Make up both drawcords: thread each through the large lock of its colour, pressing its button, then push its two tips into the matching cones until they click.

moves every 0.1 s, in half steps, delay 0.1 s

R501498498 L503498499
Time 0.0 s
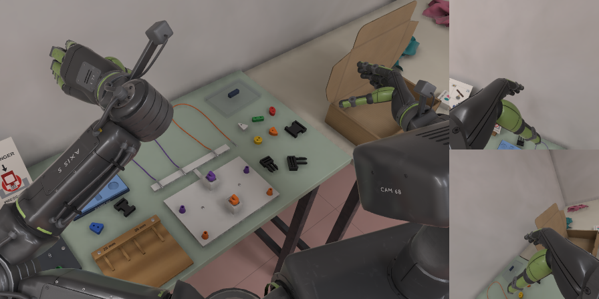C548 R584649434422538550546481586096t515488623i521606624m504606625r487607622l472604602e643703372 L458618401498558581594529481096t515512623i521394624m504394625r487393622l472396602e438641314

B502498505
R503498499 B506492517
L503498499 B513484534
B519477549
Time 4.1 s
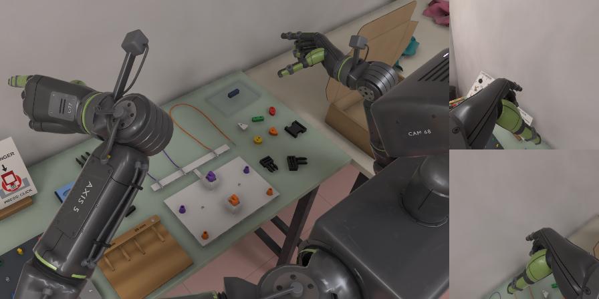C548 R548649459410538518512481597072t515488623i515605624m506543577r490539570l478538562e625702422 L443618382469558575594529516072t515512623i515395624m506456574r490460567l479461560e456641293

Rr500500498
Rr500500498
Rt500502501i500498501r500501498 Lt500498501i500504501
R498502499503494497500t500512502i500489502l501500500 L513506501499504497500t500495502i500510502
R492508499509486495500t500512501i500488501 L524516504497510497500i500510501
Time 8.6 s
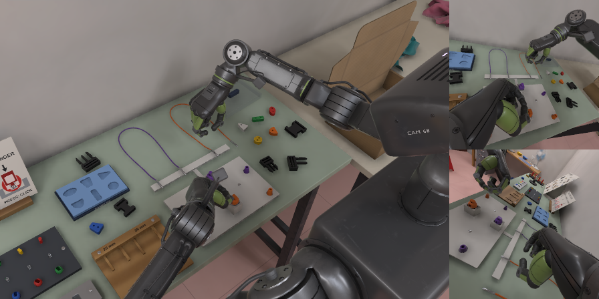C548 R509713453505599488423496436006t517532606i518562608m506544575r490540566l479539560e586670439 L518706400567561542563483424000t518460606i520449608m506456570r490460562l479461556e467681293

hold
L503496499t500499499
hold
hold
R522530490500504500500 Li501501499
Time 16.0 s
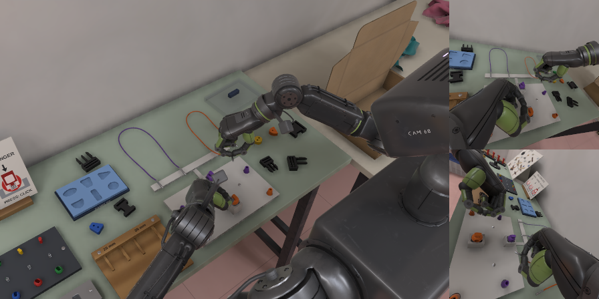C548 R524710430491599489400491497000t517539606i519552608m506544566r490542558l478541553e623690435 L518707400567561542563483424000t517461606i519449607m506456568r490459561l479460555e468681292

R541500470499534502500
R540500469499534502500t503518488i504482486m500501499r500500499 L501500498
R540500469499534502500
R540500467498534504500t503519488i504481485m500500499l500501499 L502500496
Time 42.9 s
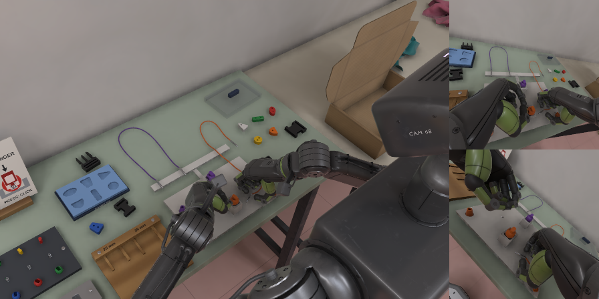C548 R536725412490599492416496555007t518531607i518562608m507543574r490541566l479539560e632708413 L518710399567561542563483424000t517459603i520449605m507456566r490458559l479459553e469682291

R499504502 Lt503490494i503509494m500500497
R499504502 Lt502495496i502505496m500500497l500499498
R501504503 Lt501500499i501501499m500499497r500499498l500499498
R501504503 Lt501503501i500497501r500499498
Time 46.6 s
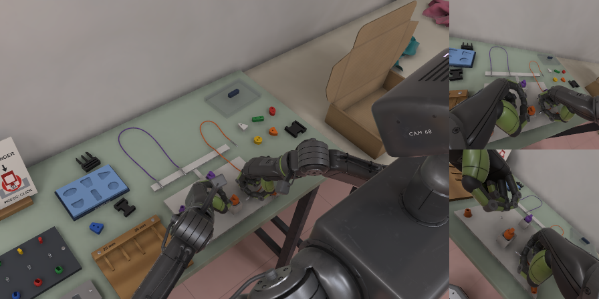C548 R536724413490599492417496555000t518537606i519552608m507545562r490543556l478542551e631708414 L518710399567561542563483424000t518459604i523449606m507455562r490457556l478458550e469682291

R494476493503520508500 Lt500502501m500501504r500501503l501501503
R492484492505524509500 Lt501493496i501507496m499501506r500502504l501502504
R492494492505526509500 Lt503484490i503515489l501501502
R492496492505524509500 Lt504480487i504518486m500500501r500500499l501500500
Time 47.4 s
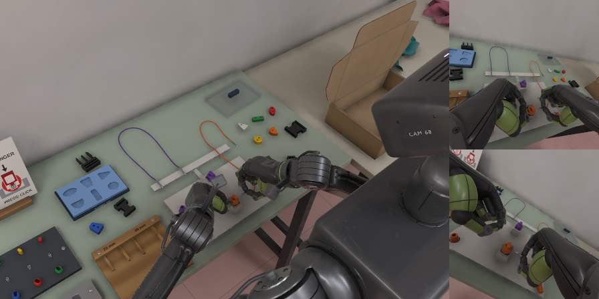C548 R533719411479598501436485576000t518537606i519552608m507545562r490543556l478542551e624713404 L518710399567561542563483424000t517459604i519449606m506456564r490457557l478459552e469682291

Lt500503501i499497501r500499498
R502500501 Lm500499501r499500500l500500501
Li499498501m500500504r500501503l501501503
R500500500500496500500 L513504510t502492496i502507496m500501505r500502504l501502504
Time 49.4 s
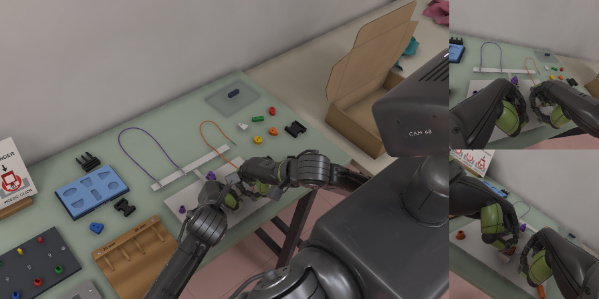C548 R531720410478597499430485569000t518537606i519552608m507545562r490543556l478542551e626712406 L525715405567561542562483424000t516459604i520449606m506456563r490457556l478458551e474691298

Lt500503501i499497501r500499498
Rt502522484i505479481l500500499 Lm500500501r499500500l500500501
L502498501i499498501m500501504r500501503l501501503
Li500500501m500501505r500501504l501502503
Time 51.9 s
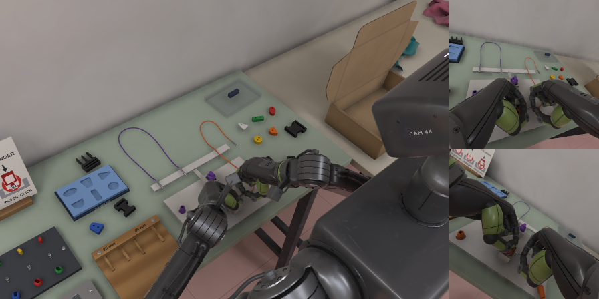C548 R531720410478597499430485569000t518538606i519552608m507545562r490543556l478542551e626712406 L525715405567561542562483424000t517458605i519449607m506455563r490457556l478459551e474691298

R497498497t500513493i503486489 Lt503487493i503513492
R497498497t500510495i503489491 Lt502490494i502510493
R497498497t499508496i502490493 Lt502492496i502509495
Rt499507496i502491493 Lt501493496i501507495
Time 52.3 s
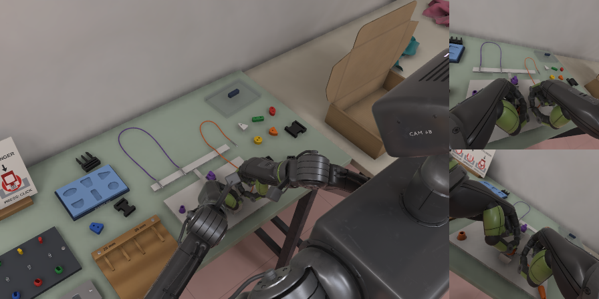C548 R531719410478597499430484569000t518537607i519552608m507545562r490543556l478542551e625712406 L525715405567561542562483424000t517458606i519449608m506455563r490457556l478458550e474691298

R499498497t499506497i502492494 L501504498t501494497i501507496
Rt499505497i501493494 Li500506496
R499496497t500505498 Lt500495497i496504497
Lt500495498
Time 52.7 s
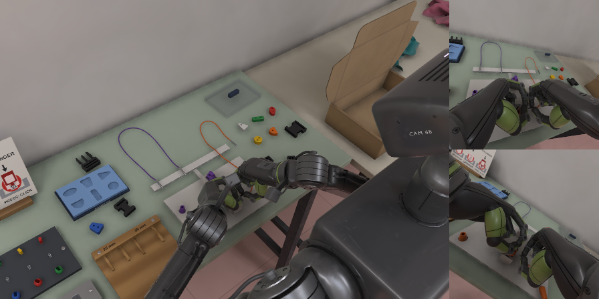C548 R530719409478597499430484569000t516537606i519552608m507546562r490543556l478542551e624712406 L525715405567561542562483424000t518459606i524450607m506455563r490457556l478458550e474691298

R501498498t500504498i501494495 Li499505497
R500498496
Rt500504499
R499498497 L503502499t501496498
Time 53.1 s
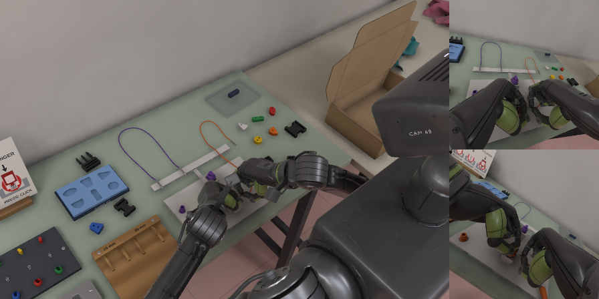C548 R530719409478597499430485569000t516537606i519552608m507546562r490543556l478542551e624713405 L525716405567561542562483424000t517458605i519449608m506455563r490457556l478458550e474691298

R497498497
R497498497
R497498497t501504498
R498498495i501494496
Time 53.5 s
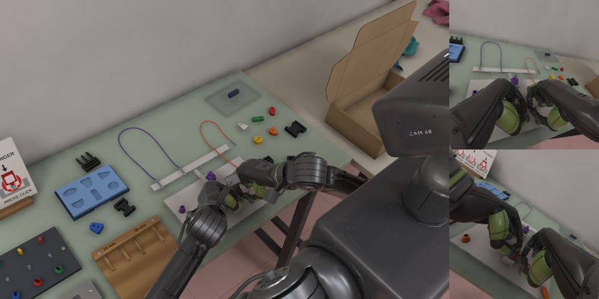C548 R529719408478598499430485569000t516537607i519552608m507546562r490543556l478542551e623713405 L525716405567561542562483424000t517459605i519449608m506455563r490457556l478458550e474691298

R498498495
R498498495
hold
hold
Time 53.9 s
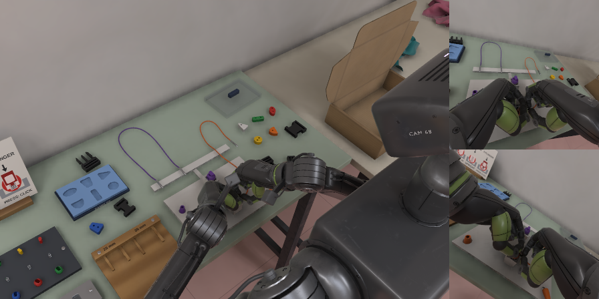C548 R528719407478597499430484569000t517536606i519552608m507546562r490543556l478542551e622713404 L525716405567561542562483424000t517459605i519449608m506455563r490457556l478458550e474691298

hold
L503500499
L503498499
R500500500
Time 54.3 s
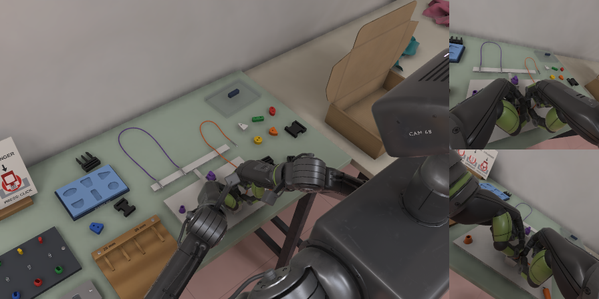C548 R528719407478597499430485569000t517536606i519552608m507546562r490543556l478542551e622713404 L525715405567561542562483424000t517459605i519449608m506455563r490457556l478458550e474691298

hold
R501498498
hold
hold
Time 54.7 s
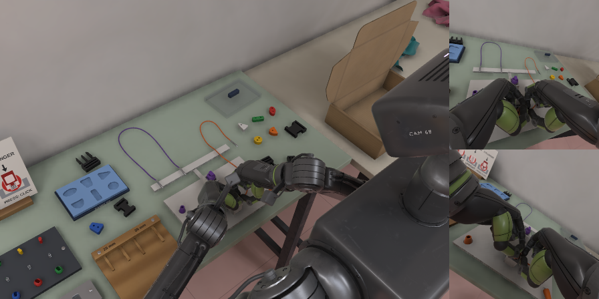C548 R528719407478597499430485569000t517536606i519552608m507546562r490543556l478542551e622713404 L525715405567561542562483424000t517459605i519449608m506455563r490457556l478458550e474691298

Rt501503499i501497498
Rt500501500i500499500
Rt500498500i500502500
Rt500495501i499504500
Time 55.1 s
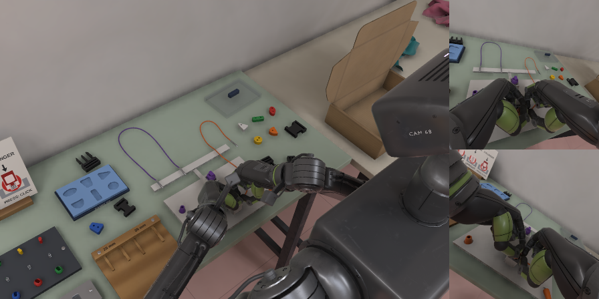C548 R528719407478597499430484569000t517536607i519552608m507546562r490543556l478542551e621713404 L525715405567561542562483424000t517459605i519449608m506455563r490457556l478458550e474691298

Rt500492500i499510500m500500502r500499502l500499501
Rt501497500m500499503r500499504l500499503
Rm500499506l501498506
Rm499500506r500499506
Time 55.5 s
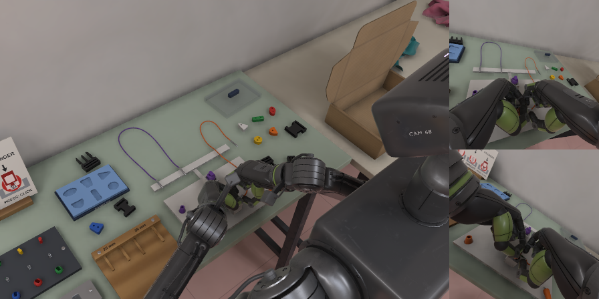C548 R528719407478597499430485569008t517530607i518560608m507545564r490542558l478541552e621713404 L525715405567561542562483424000t517459605i519449608m506455563r490457556l478458550e474691298

R504498502500502500500m499500506l501500502
R508500506497506501500m500499505r500499505l500500502
R512502507495508502500m500499504r500500502
R515504511493512501500m500500502r500500502l500500502
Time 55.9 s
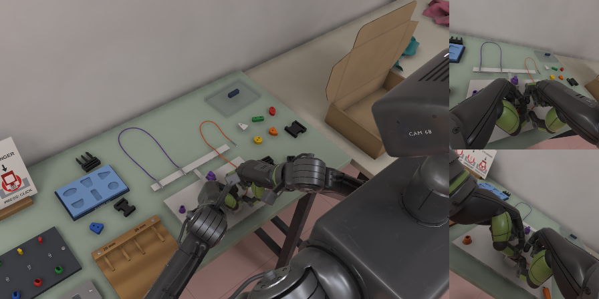C548 R529719407478597499431485571007t518531607i518562608m506544572r490541564l479540557e622713404 L525715405567561542562483424000t517459605i519449608m506455563r490457556l478458550e474691298

R515506511493512501500m500500501
R510512507495508502500l501500501
R506512502l501500501
R504508502
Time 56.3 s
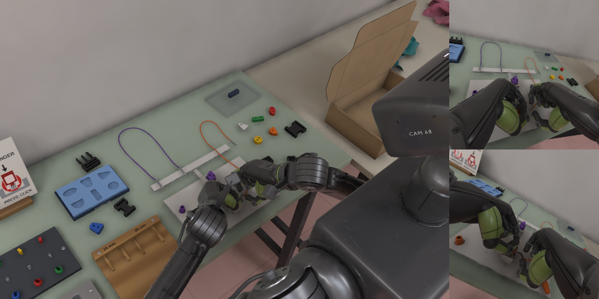C548 R531721409476597496437488577007t518531607i518562608m506544574r490541566l478539559e625714402 L525715405567561542562483424000t517459605i519449608m506455563r490457556l478458550e474691298

R502506501
hold
hold
hold
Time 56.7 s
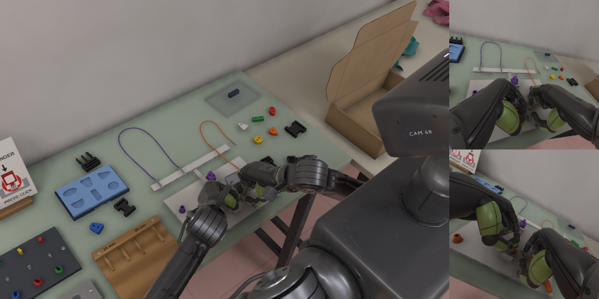C548 R531723410476597496437488577007t518531607i518562608m506543574r490541566l479539559e626714402 L525715405567561542562483424000t517459605i519449608m506455563r490457556l478458550e474691298

Rt500505500i500495500 Lt501494497i501507496
hold
Ri501495500 Lt501493497
Ri501495500
Rt500501500i501495500
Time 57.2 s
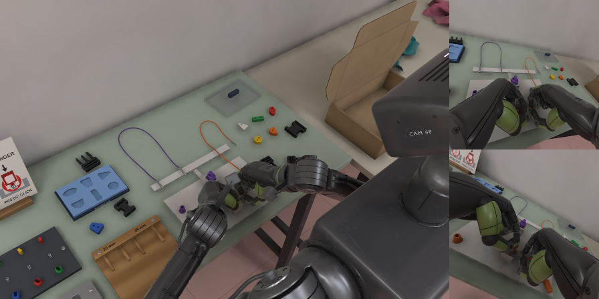C548 R531723410476597496437488577000t518536607i519557608m506543574r490541566l479539559e626714402 L525715405567561542562483424000t517459605i519449608m506455563r490457556l478458550e474691298

Rt500497500i500495500
Rt500500499i500498499
Rt501505497i501496497m500500497r500500497l500500498
Rt501508496i502494496
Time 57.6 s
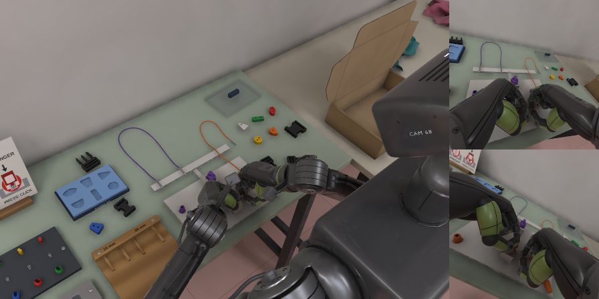C548 R531723410476597496437488577000t518537606i519552607m506543573r490541565l479539559e626714402 L525715405567561542562483424000t517458605i519449608m506455563r490457556l478458550e474691298

Ri501494497m500500497r500500497l501500497
Rt500506497m500500497r500500497
Rm500500497r500500497l501500498
R502496501501500498500t500507497m500500497r500500497l500500498
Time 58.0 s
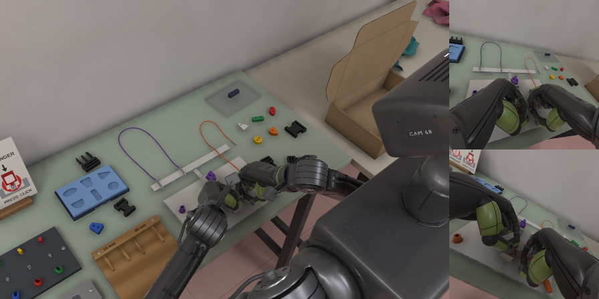C548 R531723410476597496437488577000t518538606i520551607m506544569r490540562l479540556e626714402 L525715405567561542562483424000t517458605i519449608m506455563r490457556l478458550e474691298

R502494501506502496500i501494497m500500497r500500497l500500498
R503490499509502493500m500500497l500500498 L502502501
R501488498512502492500m500500497r500501497l500501498
R497490497511502494500m500500497l500501498 L501504498
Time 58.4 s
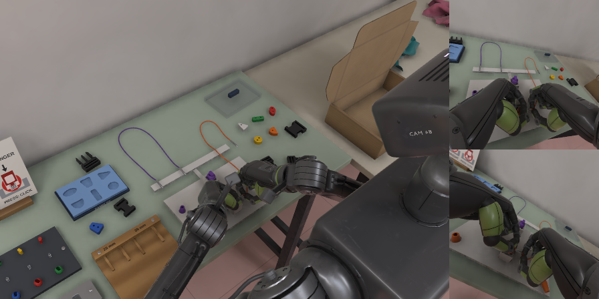C548 R532721410480598502437486577000t518538606i520551607m506544565r490541558l479540553e623714402 L525715405567561542562483424000t517458605i519449608m506455563r490457556l478458550e474691298

R494494493m500501498
R492496492i500493496r499501499l500501499
R492498492m500501499
R494498493t500507496r499501499
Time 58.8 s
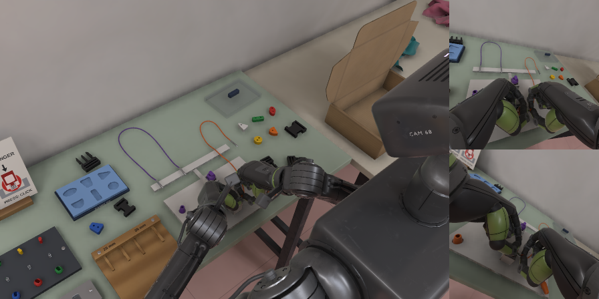C548 R530720409482598505438484577000t518538606i520551607m506545563r490542557l478541551e620714401 L525716405567561542562483424000t517458605i519449608m506455563r490457556l478458550e474691298

R495498496r500502499
R497498497
R497498497
R497498497
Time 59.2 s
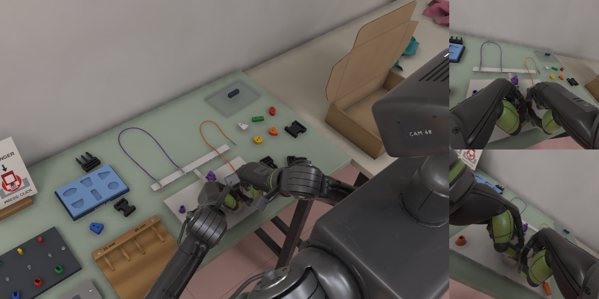C548 R529720407482598505438485577000t518538606i519551607m506545562r490543556l478541551e618715401 L525716405567561542562483424000t517458605i519449608m506455563r490457556l478458550e474691298

R497498497
hold
Rt500506497i501494497
Rt500504498i501496498
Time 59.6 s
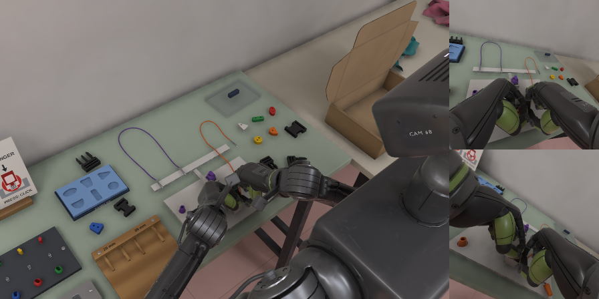C548 R528720407482598505438484577000t518538606i519551608m506545562r490543556l478541551e618715400 L525716405567561542562483424000t517458605i519449608m506455563r490457556l478458550e474691298

Ri501497498m500500501r500499501l500500501
Rm500500502r500499502
Rt500503499i500498499m500499503l500500501
Rt500500499i499502499m500499505r500498503l501498502
Rt500497500i499507500m500498508r500498506l501497504 L502500501
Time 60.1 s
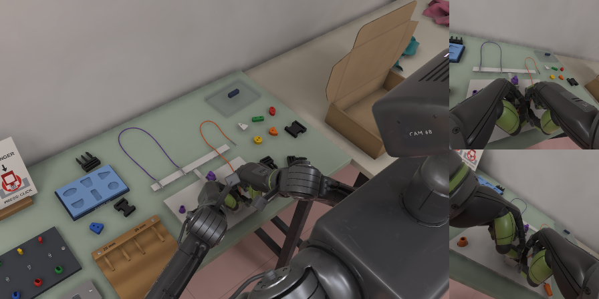C548 R528720407482598505438485577000t518538606i520551608m506545564r490542557l478541552e618715400 L525716405567561542562483424000t517458605i519449608m506455563r490457556l478458550e474691298

Rt500495501i499509500m500500507r500499504l500499504
Rt500495501i499507501m500500505r500500503l500500503
Rt500495501r500500502 L503502499
Rr500500502l501500502
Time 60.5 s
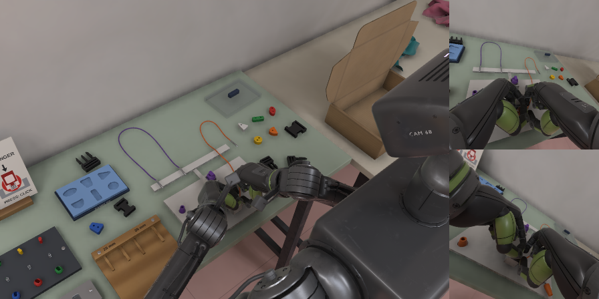C548 R528720407482598505438485577002t517535606i518560608m506543573r490541562l478539556e618715400 L525715405567561542562483424000t517458605i519449608m506455563r490457556l478458550e474691298

Rm500500501r500500502
Rr500500502l500500502 L501500498
L501496498
R502498501t501499501l500500501 L503492499
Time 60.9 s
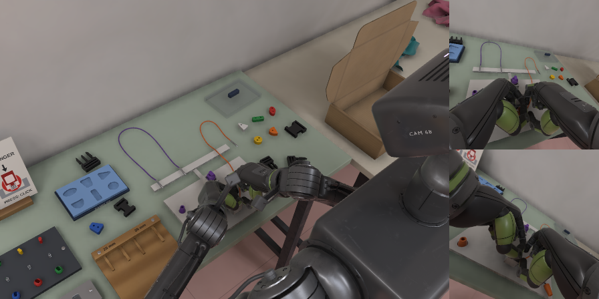C548 R528720407482598505438485577005t517532606i518561608m507543574r490541565l479539559e618715400 L525715405567561542562483424000t517458605i519449608m506455563r490457556l478458550e474691298

R504496502 L502486501
R507492503 L500488500
R508484506 L499494497502500501500
R508482506497500501500t500501500 L496498494505500504500
